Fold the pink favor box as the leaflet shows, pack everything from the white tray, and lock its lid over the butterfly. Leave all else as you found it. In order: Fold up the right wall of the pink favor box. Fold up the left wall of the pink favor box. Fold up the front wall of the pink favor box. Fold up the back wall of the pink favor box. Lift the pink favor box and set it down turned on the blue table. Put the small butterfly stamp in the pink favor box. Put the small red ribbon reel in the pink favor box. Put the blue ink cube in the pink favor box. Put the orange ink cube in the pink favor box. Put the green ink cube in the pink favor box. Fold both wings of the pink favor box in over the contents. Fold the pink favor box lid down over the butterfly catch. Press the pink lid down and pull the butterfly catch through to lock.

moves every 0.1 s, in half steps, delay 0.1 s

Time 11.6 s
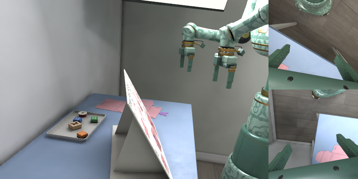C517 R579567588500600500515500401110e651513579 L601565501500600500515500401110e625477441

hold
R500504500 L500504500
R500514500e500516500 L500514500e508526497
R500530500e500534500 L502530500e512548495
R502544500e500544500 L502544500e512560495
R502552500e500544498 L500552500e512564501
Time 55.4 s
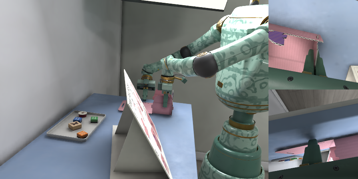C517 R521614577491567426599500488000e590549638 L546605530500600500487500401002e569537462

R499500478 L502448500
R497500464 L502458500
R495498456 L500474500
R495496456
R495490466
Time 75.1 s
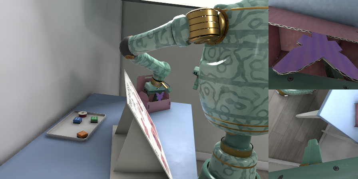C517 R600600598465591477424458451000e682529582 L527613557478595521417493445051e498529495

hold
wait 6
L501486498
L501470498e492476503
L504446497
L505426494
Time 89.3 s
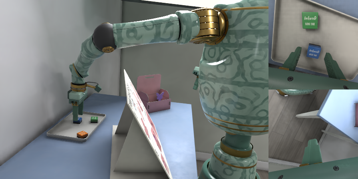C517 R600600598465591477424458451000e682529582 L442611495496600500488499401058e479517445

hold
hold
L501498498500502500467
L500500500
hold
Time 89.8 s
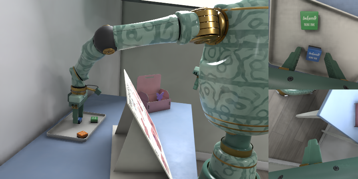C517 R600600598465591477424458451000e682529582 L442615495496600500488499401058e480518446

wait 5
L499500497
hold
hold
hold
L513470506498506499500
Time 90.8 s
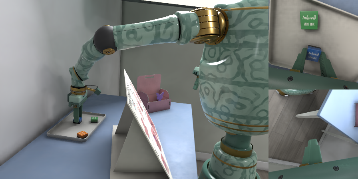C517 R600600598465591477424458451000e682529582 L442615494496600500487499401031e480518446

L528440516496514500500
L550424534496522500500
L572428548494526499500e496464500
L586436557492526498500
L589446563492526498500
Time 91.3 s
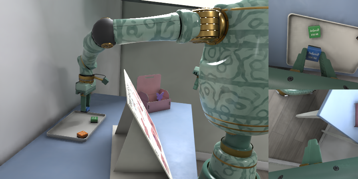C517 R600600598465591477424458451000e682529582 L450603499496600498476497403031e479511443

L593454565492526498500
L595456566492526498500
L595460566492528498500
L596464566492528498500e505480574
L596466566492526498500
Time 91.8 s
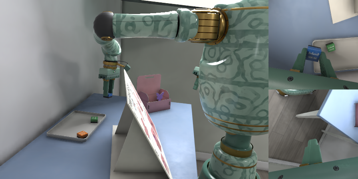C517 R600600598465591477424458451000e682529582 L476589518495599491451490413031e478507455

L597466565494526499500
L600472559494526499500
L601480553494526499500
L604488552492526498500
L605496553492526498500
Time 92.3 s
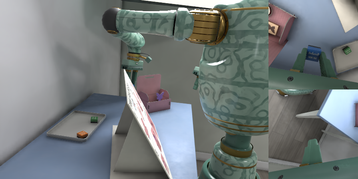C517 R600600598465591477424458451000e682529582 L502581534492599486432485429031e483502477

L604504555494524499500
L597510551496524500500
L577518539496520500500
L550524525496514498500
L523516512499508497500
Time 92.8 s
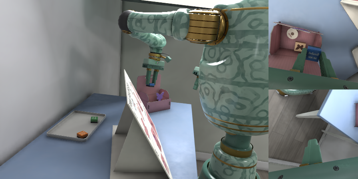C517 R600600598465591477424458451000e682529582 L528583547489598481418481446031e497504500

hold
hold
hold
L497516496501500503500
L497536492
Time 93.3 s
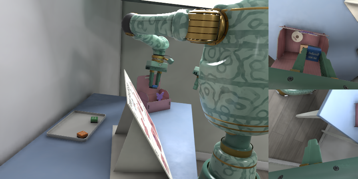C517 R600600598465591477424458451000e682529582 L531585549490598481416481449031e499506502

L496556487
L495566484
L493570483
L495568484
L497560487
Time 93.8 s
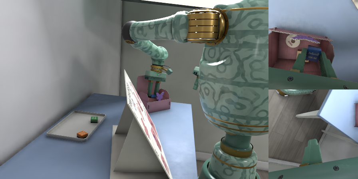C517 R600600598465591477424458451000e682529582 L530598546488598481416480449031e499515502

L499550493
L499536497
L500526500
L500516500
L501510498502498501510
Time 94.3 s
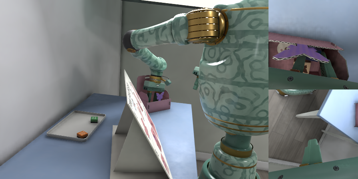C517 R600600598465591477424458451000e682529582 L529612544488598482416480449031e501523501

L501504498502500501508
L500500500500500500500
hold
hold
hold
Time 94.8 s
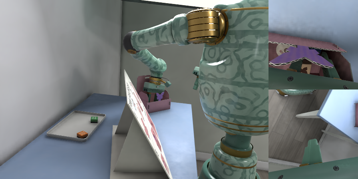C517 R600600598465591477424458451000e682529582 L529614544488598482416481449039e501524501

L501486498
L501470498
L501446503
L503426508
L504410513
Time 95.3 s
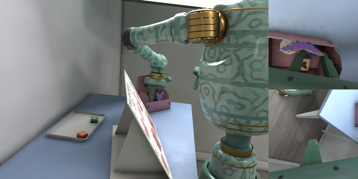C517 R600600598465591477424458451000e682529582 L529605545488598482416481449039e500520501

L503404513
L489412495500498500500
L471426474503496499500
L445440450505494498500
L424448433507492499508
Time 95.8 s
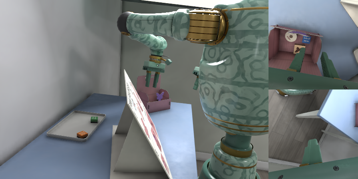C517 R600600598465591477424458451000e682529582 L525584543489598484417482447039e495505497

L414458421506492501500
L412466417504492500500
L410474417504492500500
L408480416506492501500
L408484416506492501500
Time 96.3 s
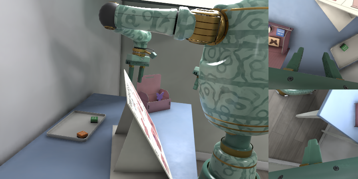C517 R600600598465591477424458451000e682529582 L505574525490599490421486441047e480499468

L409488414505492498500
L410494412507494499500
L411500410506494501500
L414508409506492501500
L417518411506492501500
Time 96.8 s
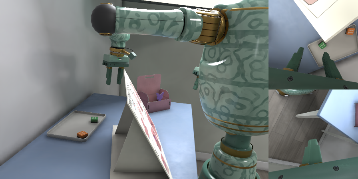C517 R600600598465591477424458451000e682529582 L479572500491600496425491435047e480502434

L422532409506492501500
L432546408506492501500
L446558408506492501500
L458568410506492501500
L467574410506492501500
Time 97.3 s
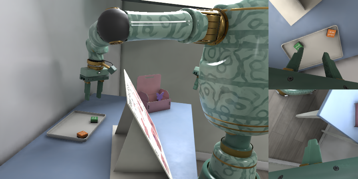C517 R600600598465591477424458451000e682529582 L461584476492600502430496429047e488506412

L476574414506492501500e530508459
Re499494502 L483568436506494501500e517510475
L490556462506496501500
L496530482
hold
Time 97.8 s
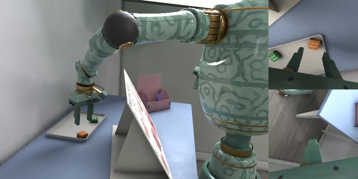C517 R600600598465591477424458451000e682528582 L456601459492599507434500425047e493508404

L500500500
hold
L500502500500500500497
L499518502
L497534505
L496542507498500499500
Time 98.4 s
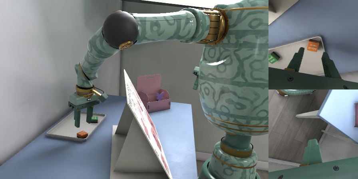C517 R600600598465591477424458451000e682529582 L456603459492599507434500425044e492508405

L498540504
L498536504
L499530502
L500518500
hold
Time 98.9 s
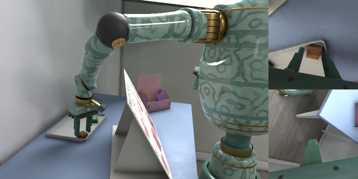C517 R600600598465591477424458451000e682529582 L455613460492600506434500425044e487508413

L500502500502500501481
hold
hold
hold
hold
hold
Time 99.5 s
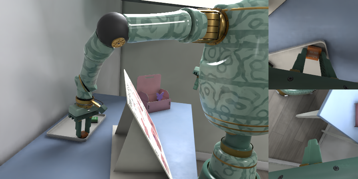C517 R600600598465591477424458451000e682529582 L455614461492599507434500425031e487508413

L503468504
L507430513502504501500
L516402530502506501500e523486458
L523394547504506502500
L528396564503506504500
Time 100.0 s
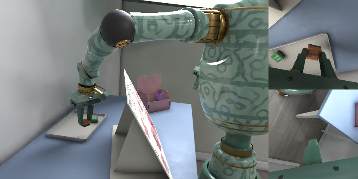C517 R600600598465591477424458451000e682528582 L457599465491599509432500427031e491507406

L529402575501508503500
L533406581502508501500
L536412585502508501500
L546424590504508502500
L558442594504506502500
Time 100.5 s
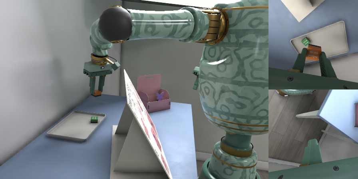C517 R600600598465591477424458451000e682528582 L466574486489599511427500432031e489505409

L569466595504506502500
L578488593504508502500
L586502592504508502500
L589510590504508502500
L590514588504508502500
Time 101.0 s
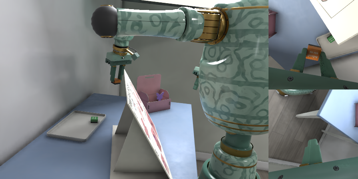C517 R600600598465591477424458451000e682528582 L485569510488598514423500436031e481503429

L588518587504508502500
L588520587504506502500
L588522587504506502500e509506625
L589524585504508502500
L587526584505508503500
